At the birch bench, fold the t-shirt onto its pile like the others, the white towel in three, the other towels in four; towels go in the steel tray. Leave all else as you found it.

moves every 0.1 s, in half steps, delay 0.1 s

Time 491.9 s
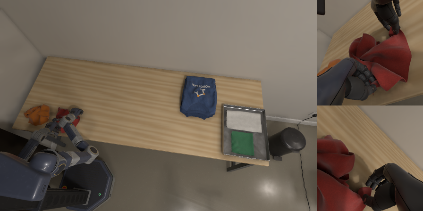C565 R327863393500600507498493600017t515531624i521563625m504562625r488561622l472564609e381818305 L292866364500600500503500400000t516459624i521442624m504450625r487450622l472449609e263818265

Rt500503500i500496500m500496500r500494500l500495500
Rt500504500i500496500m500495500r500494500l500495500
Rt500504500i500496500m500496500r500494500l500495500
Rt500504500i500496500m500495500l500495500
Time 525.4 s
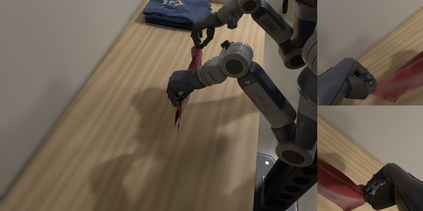C549 R534644448487599504406486532000t515535624i520549625m504548625r487547622l472549609e622649438 L511644381487599504594514469000t515460625i522447626m504449625r487453622l472451609e590649340

hold
hold
hold
hold
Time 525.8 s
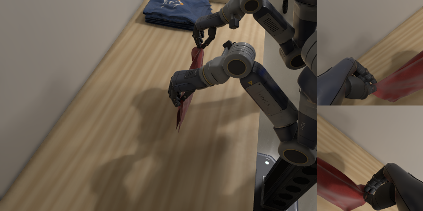C549 R533644448487599504406487532000t515535624i520549625m504548625r487547622l472549609e622649438 L511644381487599504594513469000t515460625i522447626m504449625r487453622l472451609e590649340

hold
hold
hold
R464500512 L464500512
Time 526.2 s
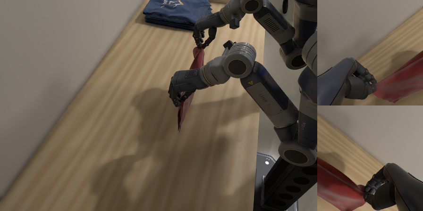C549 R533644448487599504406487532000t515535624i520549625m504548625r487547622l472549609e622649438 L511644381487599504594513469000t515460625i522447626m504449625r487453622l472451609e590649340

R429498524500498500500 L431500522502500500500
R412500530 L416500527
R412500530e427486574 L416500529
R418498529502498502500e434482565 L418498527e403482487
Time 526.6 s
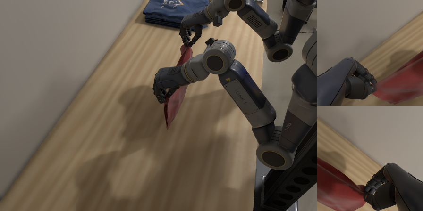C549 R516644453488599504406487531000t515535624i520549625m504548625r487547622l472549609e605648453 L494644386488599504594513469000t515460625i522447626m504449625r487453622l472451609e569648337

R422498527 L423498525502498502500e413480488
R425500524 L427500524
R429504524 L431504524
R433510523 L433510523
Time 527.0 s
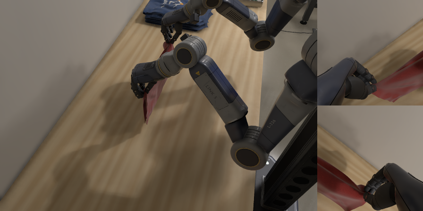C549 R500644459487599504406486530000t515535624i520549625m504548625r487547622l472549609e593644463 L478644392487599504594514469000t515460625i522447626m504449625r487453622l472451609e553644336

R437512523 L437514521
R441514522 L441514520
R446514518 L446514518
R458518513 L458518513
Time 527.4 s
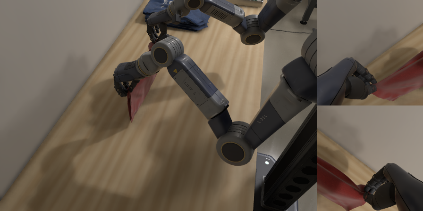C549 R487648463487599504406487530000t515535624i520549625m504548625r487547622l472549609e585640466 L465648396487599504594514469000t515460625i522447626m504449625r487453622l472451609e544640337

R473522511500500504500 L473522509
R494522503501500506500 L496524502502500504500
R517524496 L515526494501500506500
R535524490502500504500 L534526488501500506500
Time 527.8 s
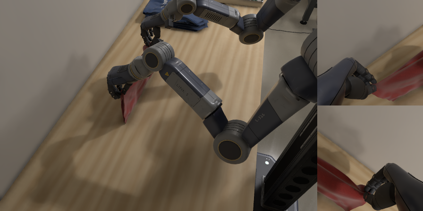C549 R484653464485599505406484530000t515535624i520549625m504548625r487547622l472549609e587641465 L463653397485599505594516469000t515460625i522447626m504449625r487453622l472451609e547641337

R546524487503500506500 L546524485503500506500
R552524484503500506500 L552522482503498506500
R554526482501500506500 L554524482501500506500
R554528482501500506500 L554528482501500506500
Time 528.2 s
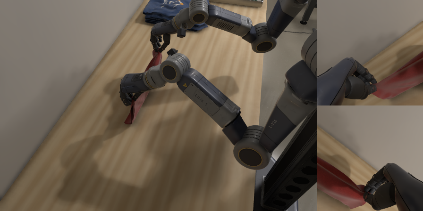C549 R495658460480598506407479530000t515535624i520549625m504548625r487547622l472549609e600647457 L473658393480598507593521470000t515460625i522447626m504449625r487453622l472451609e563647336

R554532482503500506500 L554532482503500506500
R554534482503500508500 L554534482503500508500
R554536482503500508500 L553536480501500508500
R554536484503500508500 L552538482501500508500
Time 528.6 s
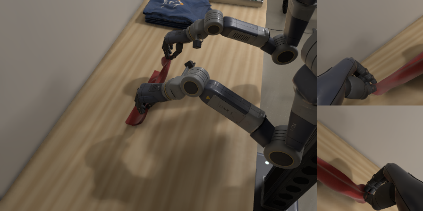C549 R506666457474596508408473529000t515535624i520549625m504548625r487547622l472549609e617649441 L485666390475596509592527470000t515460625i522447626m504449625r487453622l472451609e585649339

R552538484503500506500 L552538482501500506500
R550538484503500506500 L550538482501500506500
R548538485501500506500e554474428 L546536483503500506500e586472524
R546538485501500506500 L546536485503500506500
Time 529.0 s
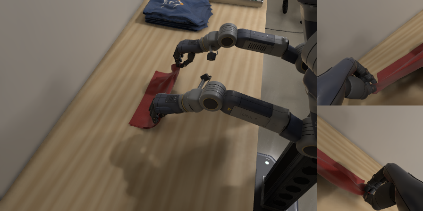C549 R517674453469595510410468529000t515535624i520549625m504548625r487547622l472549609e632645425 L496674386470595510590532471000t515460625i522447626m504449625r487453622l472451609e606645345

R546536487503500506500 L546536485501500506500
R544534487503500506500 L542536487501500506500
R540532486 L538532486
R534530488500500502500 L536528488500500502500
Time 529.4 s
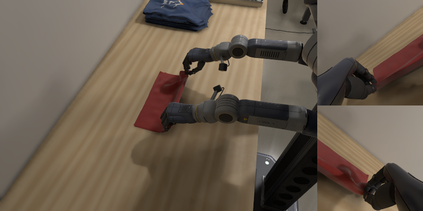C549 R526682451465593511411464528000t515535624i520549625m504548625r487547622l472549609e641639416 L504682383466593511589536471000t515460625i522447626m504449625r487453622l472451609e618639345

R531526491500500502500 L531526489500500502500
R529524491 L529526489502500502500
R527522491 L527522489
R519514494502500500500 L517514494
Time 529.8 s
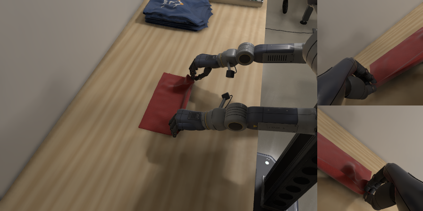C549 R532687449465593511412463528000t515535624i520549625m504548625r487547622l472549609e647635414 L511687381465593512588537472000t515460625i522447626m504449625r487453622l472451609e624635343

L506504497
R500500500500500500500
R500500502
hold
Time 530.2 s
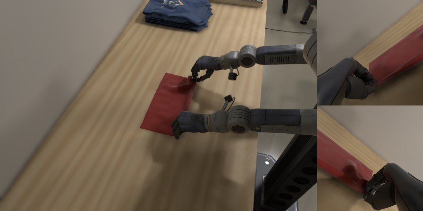C549 R533688448464593511412462528000t515535624i520549625m504548625r487547622l472549609e647635414 L512688381465593512588537472000t515460625i522447626m504449625r487453622l472451609e625635343

hold
R502498498 L502498498
R504496496t501506498i500499499m500501499r500504500l500504500 L504496498t501492497i499506498m500500499r500496500l500496500
R506496497500502500500t501500500i501508501m500509500r500510500l499511501 L506496499498500502500t500502499i499496500m500493500r500488500l499491500
R506496499t500496500i501514501m500511500r500514501l499515501 Lt500509499i499489500m500489500r499485500l499484501
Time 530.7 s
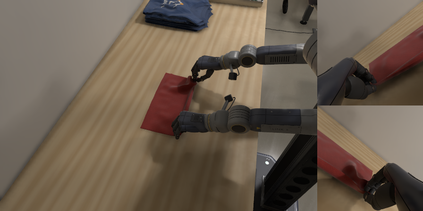C549 R534687448464593511412463528000t515535624i521550625m504549625r487549622l472550609e648634413 L512687381465593512588537472000t515460625i522447626m504449625r487452622l472449609e625634343

Rt500494501i500514501m500511500r501509500l500510500 L502498498t500510500i499490499m500488501r500488500l500490500
Ri500508500m500509500r500508500l501505499 Lt500509500m500492500r500493500l500494500
R500500498t500498501l501504499 L502500500t500504500m500497500l501497499
Lt500501500r500498500
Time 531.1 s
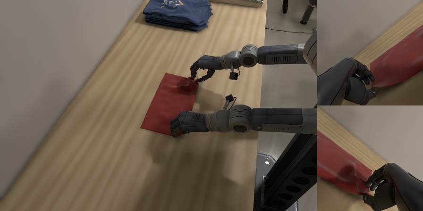C549 R534687448464593512412462529017t515530624i521564626m504562625r488562622l472563609e648634413 L512687381464593511588538471018t515470624i521437625m504436625r487437622l471437610e626634343

hold
hold
hold
R508490497498500496500t500497500i500503500m500503500r500504500l500504500 L510490497500498496500t500504500i500496500m500496500r500496500l500495500
R517480496497500492500t500489500i500511500m500511500r500509499l500511500 L517480494499498492500t500510500i500489500m500489500r500490500l500489500
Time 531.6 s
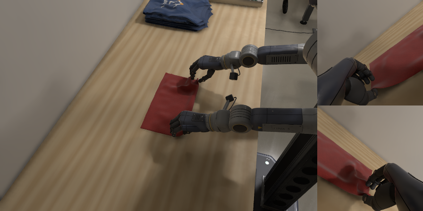C549 R534687448465593512412463529019t515530625i521564625m504564625r487564622l472566609e648634412 L513687381464593511588537471019t515470624i521436625m504436625r487436622l472434609e627633344

R515472496495498487500i500510500r500509500 L515470494496500485500t500510500i500490500r500490500
R506466497494498481500r500508500 L506464497494500481500
R494460503493498477500r500504500 L496460500492502479500
R485460510493496477500 L488460499493506477500
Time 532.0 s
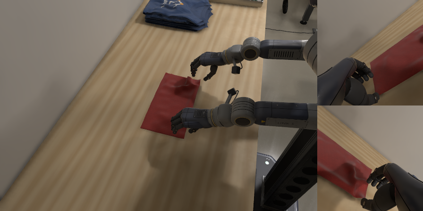C549 R537681447476597508408475529039t515520625i521574625m504574625r487574622l472576609e646635413 L516680380475597508592526471039t515480625i521426625m504426625r487426622l472424609e625634346

R474466517496486483500 L486468496492516483500
R468474518499474488500 L486474496493526491500
R465478522501468492500 L484480496495532493500
R463482524501468494500 L482482496497532494500
